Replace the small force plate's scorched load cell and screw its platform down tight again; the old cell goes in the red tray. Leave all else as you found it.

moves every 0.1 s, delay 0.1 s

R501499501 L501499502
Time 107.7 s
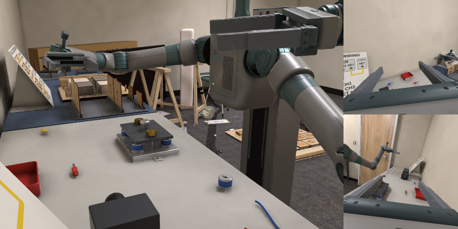C518 R425535498551507414415493448128e440548624 L521506381400507506505485599128e611578402

B497504500
B488513500
B478524500
B470533500
L505499498 B465538500
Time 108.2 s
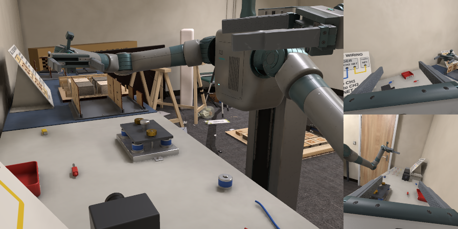C518 R434535495551507414415493448128e447548621 L529505378400507506505485599128e617579399

B465538500
B469533500
B477524499
B488513499
R497500504
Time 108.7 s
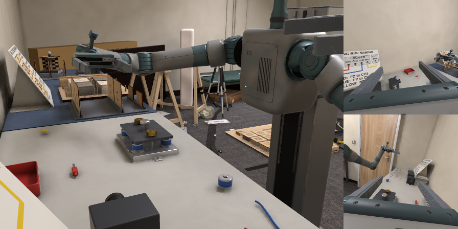C518 R456535484551507414414493449128e470548610 L551506367400507506505485599128e640578388

hold
hold
hold
hold
hold
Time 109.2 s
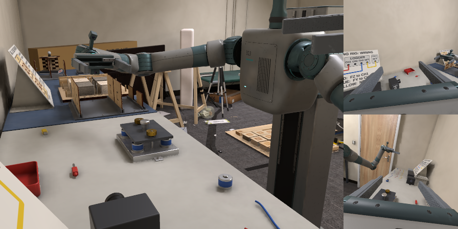C518 R455535484551507414414493449128e470548609 L550506367400507506505485599128e641578387

hold
R500500502500500500460
R500502504504501501460
R499506507509501502460
R496512513517503503464
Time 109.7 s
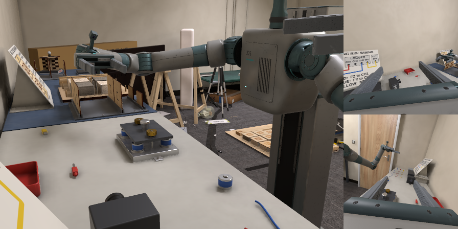C518 R455536484550509414414494449083e471547610 L550506367400507506505485599128e641578387

R493519519523504505500
R491523523529507506500
R491525525532508506500
R491525526534511504500
R491525526535513502500
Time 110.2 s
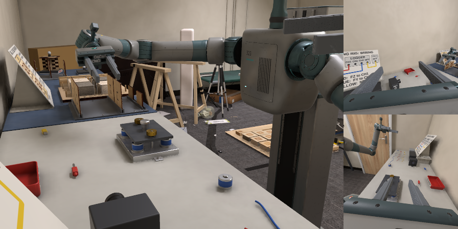C518 R453545492542543420411506456056e470533615 L550506367400507506505485599128e641578387

R492524525537517500500e504447498 L501499501
R494524524538520498500e505447492
R496522522539526496500e506446485
R499521520539532494500e507447478
R502520517539540493500
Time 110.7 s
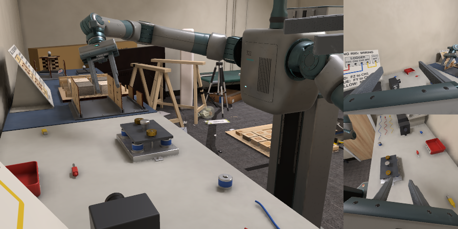C518 R450555501526579444404525491056e472512615 L550506367400507506505485599128e641578387

R505518514537547492500
R509515510534553492500
R512511505530558493500
R515508500526561495500e516455454
R518506496522563496500e519456452
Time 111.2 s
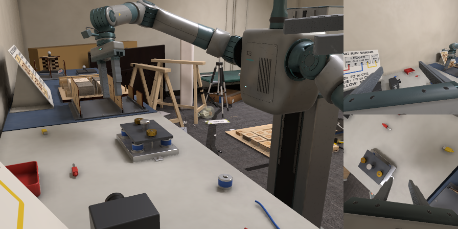C518 R453562505510597478430523568056e476491602 L550506367400507506505485599128e641578387

R520503491517565497500
R522501487514566498500
R524500484511566500500
R526499482508567500500
R527497479506567500500
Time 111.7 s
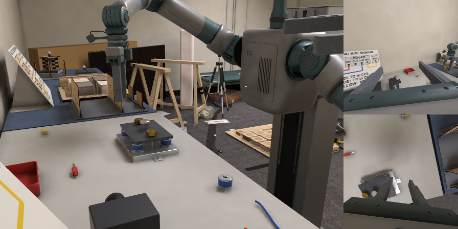C518 R462564500502600496516503599056e484475583 L550506367400507506505485599128e641578387

R528496477503567500500e531472456
R528495474502566500500
R528496474501564500500
R524502478500555500500
R519509483500543500500
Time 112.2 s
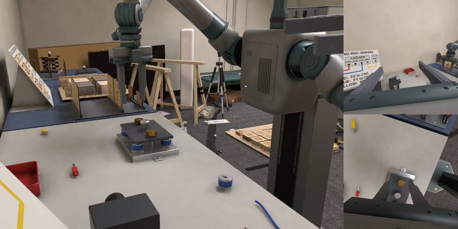C518 R473563489500600500590500543056e497462565 L551506367400507506505485599128e641578387

R512516490499527500500
R507518496499514500500
R503516500
R502511501
R501506501500500500500
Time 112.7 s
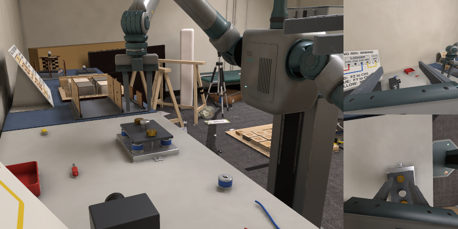C518 R477569485500600500599500513056e502461557 L550506367400507506505485599128e641578387

hold
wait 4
R501499502
R501498502
hold
hold
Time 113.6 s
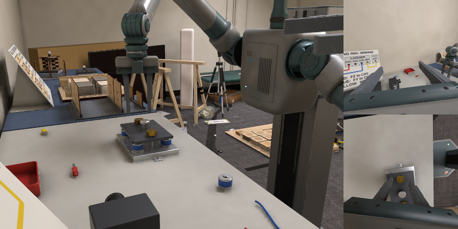C518 R477570485500600500599500513056e502461556 L550506367400507506505485599128e641578387

hold
R500502501500500500490
R500506501
R500511501
R500515501
R500517501
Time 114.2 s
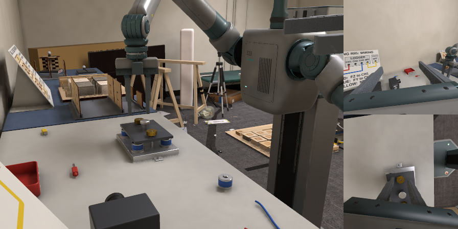C518 R477572485500600500599500513046e502462556 L550506367400507506505485599128e641578387

R500517501
R501513501
R501509501
hold
hold
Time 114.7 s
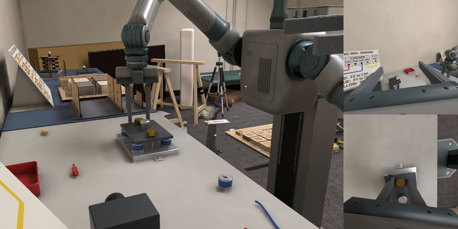C518 R477578485500600500599500513046e500465554 L550506367400507506505485599128e641578387

hold
R501499502500500500472
hold
hold
hold
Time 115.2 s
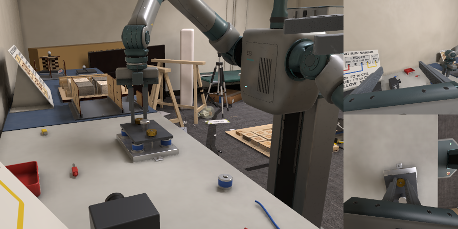C518 R477579485500600500599500513028e500465553 L550506367400507506505485599128e641578387

hold
R501499501500496500500
R501499501500491500500
R501499501500483500500
R501499501500476500500
R501499502500467500500e481516512
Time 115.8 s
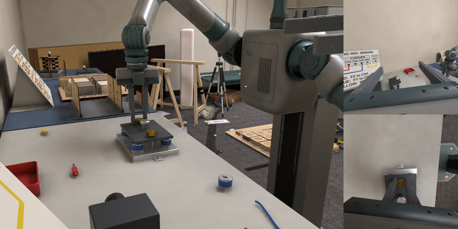C518 R477579485500600500597500525028e499466554 L550506367400507506505485599128e641578387

R501499502500458500500e474523517
R501499502499447500500
R501499502499438499500
R501499502500433499500
R501499502500430499500
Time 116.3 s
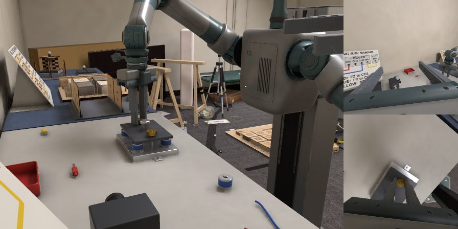C518 R477579485499600500558500582027e491473561 L550506367400507506505485599128e641578387

R501499502500429499500
R501499502500429499500e483525509
R501499502500429500500
R501499502500429500500
R501499502500429500500
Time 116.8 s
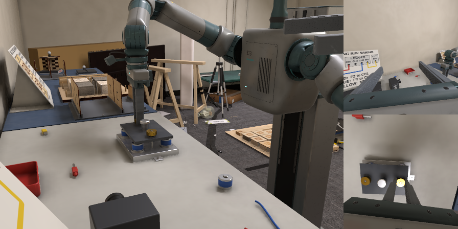C518 R477579485500600500460500592027e483483566 L550506367400507506505485599128e641578387

R501499503500429500500e489522504
R501499503500429500500
R501499503500429500500
R501499503500429500500
R501499503500429500500e492519502
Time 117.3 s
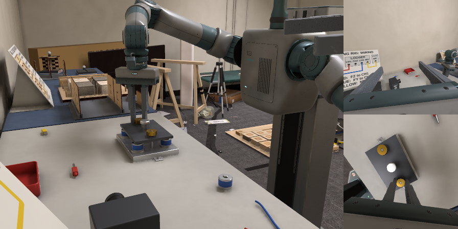C518 R477579485500600500401500513027e478491569 L550506367400507506505485599128e641578387

R501499503500429500500
R501499503500429500500
R500499503500429500500e495515500
R500499503500429500500
R500499503500429500500
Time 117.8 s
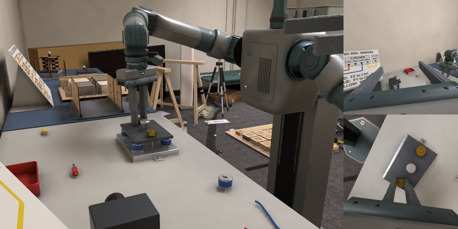C518 R477579485500600500438500421027e475499570 L550506367400507506505485599128e641578387

R500499503500429500500
R500499503500429500500
R500499502500429501500e497513499
R500499502500429501500
R500499502500433500500
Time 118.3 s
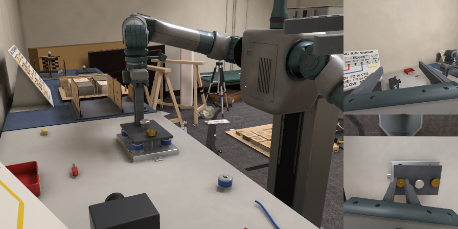C518 R477579485500600500536500407027e473505570 L550506367400507506505485599128e641578387

R500499502500452500500
R500499502500474500500
R500499502500490500500
hold
hold
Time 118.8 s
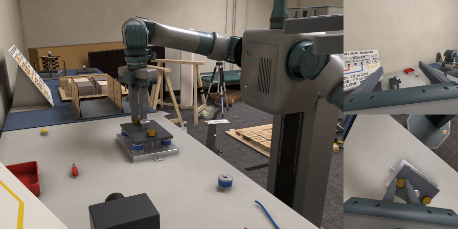C518 R477579485500600500578500438027e473508570 L550506367400507506505485599128e641578387

hold
R500499502500503500510
R500499502500510500500
R501499502500529500500e502493499
R501500501500549500500
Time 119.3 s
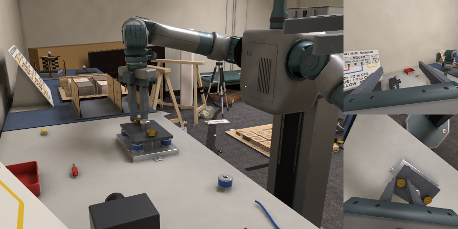C518 R477579485500600500574500433037e473508571 L550506367400507506505485599128e641578387

R501499501500563500500
R500499501500569500500
R500499501500571500500e504487498
R501499501500572500500
R501499501500572500500
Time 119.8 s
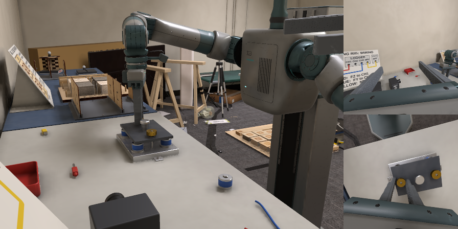C518 R477579485500600500492500400037e474504570 L550506367400507506505485599128e641578387

R501499501500571500500
R500499501499571500500e505485497
R500499501500572500500
R501499501500572500500
R501499501500572500500
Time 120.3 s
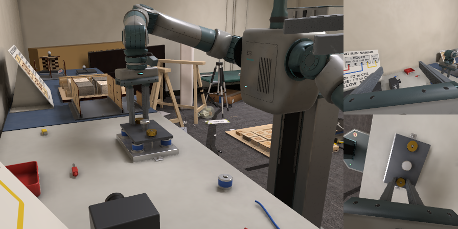C518 R477579485500600500410500457037e476497570 L550506367400507506505485599128e641578387

R501499501500571500500e508483495
R500499501500571501500
R501499501500572500500
R501499501500572500500
R500499502500572500500e511481493
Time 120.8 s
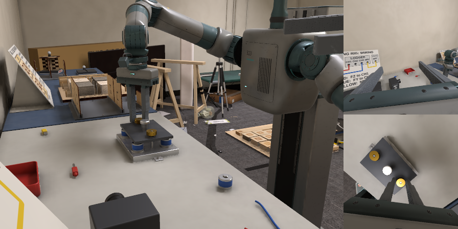C518 R477579485500600500417500556037e479490568 L551506367400507506505485599128e641578387

R500499501500571500500
R500498501500571501500
R501499501500571500500
R501499501500572500500
R500499502500572500500e518478486
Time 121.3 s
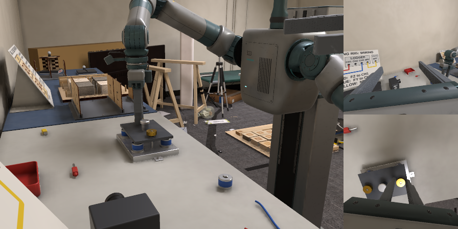C518 R477579485500600500507500600037e484481565 L551506367400507506505485599128e641578387

R500499501500572500500
R500498501500567500500
R501498501500545500500
R500499501500517500483
R500499502500482500500
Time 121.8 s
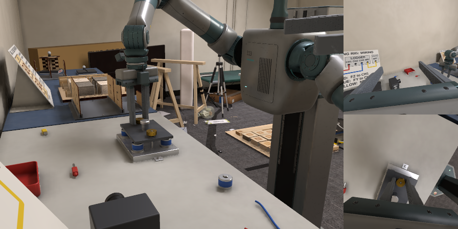C518 R477579485500600500582500558037e491472560 L551506367400507506505485599128e641578387

R500500501500454500500
R501499502500437501500
R501499502500431500500
R501499502500429500500
R501499502499428500500
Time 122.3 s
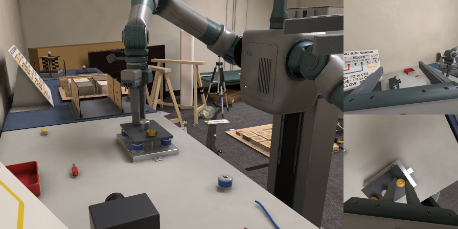C518 R477579485500600500525500597029e487478563 L550506367400507506505485599128e641578387

R501499502499428500500e485523508
R501499502499428500500
R501499502500428500500
R501499502500428500500
R501499502500428499500e489522503
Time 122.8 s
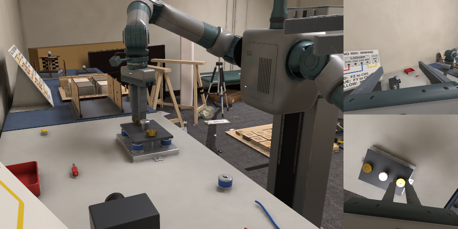C518 R477579485499600500429500570029e481487567 L550506367400507506505485599128e641578387

R501499502500428500500
R501499502500428500500
R501499502500429500500
R501499502500429500500e493520500
R500499502500428500500
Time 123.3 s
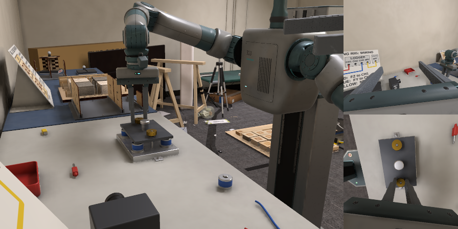C518 R477579485500600500403500474029e477495569 L550506367400507506505485599128e641578387

R500499502500428500500e495516499
R500499502500428500500
R500499502500429500500
R500499502500428500500
R500499502500428500500e497513498
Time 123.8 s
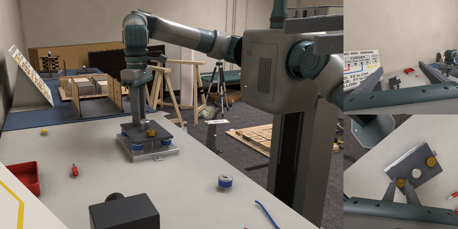C518 R477579485500600500474500403029e474502570 L551506367400507506505485599128e641578387

R500499502500428501500
R500499502500429501500
R500500502500429501500
R500500502500428500500
R500500502500432500500e498511499
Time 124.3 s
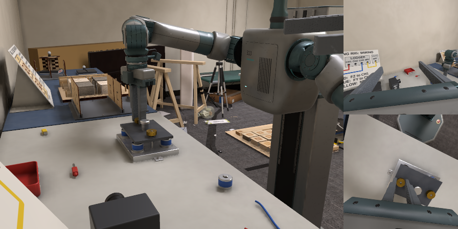C518 R477579485500600500570500429029e473507571 L551506367400507506505485599128e641578387

R500500502500451500500
hold
R500500502500490500500
hold
hold
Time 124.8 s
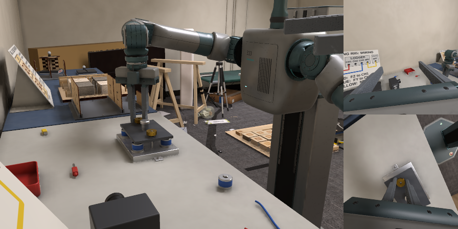C518 R477579485500600500597500475029e472510571 L551506367400507506505485599128e641578387

hold
R500500502500504500510
R500500502500510500508
R501499501500529500500
R502498501500549500500
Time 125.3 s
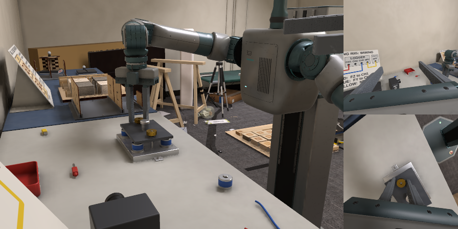C518 R476579485500600500595500469039e472510571 L550506367400507506505485599128e641578387

R502498500500563500500e503489497
R501499501500569500500
R500499501500571500500
R500499501500571500500
R500499501499571500500e504487498
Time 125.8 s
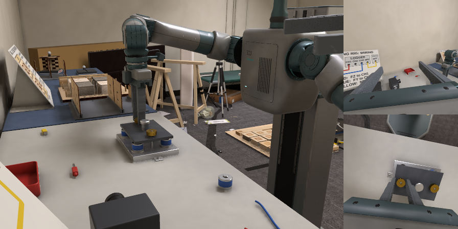C518 R477579485500600500533500406037e473506570 L550506367400507506505485599128e641578387

R501499501499572500500
R501499502500572500500
R501499501500572500500
R501499501500572500500e505487496
R500499501499571500500
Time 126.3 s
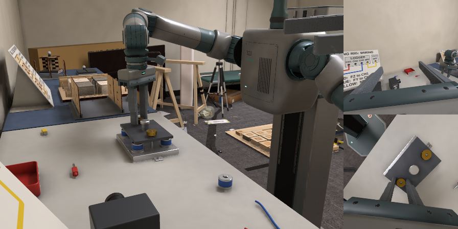C518 R477579485500600500435500424037e475501570 L550506367400507506505485599128e641578387

R501499501499571500500e506484497
R501499501499571500500
R501498501500572500500
R500499502500572500500e509482494
R500499501500572500500
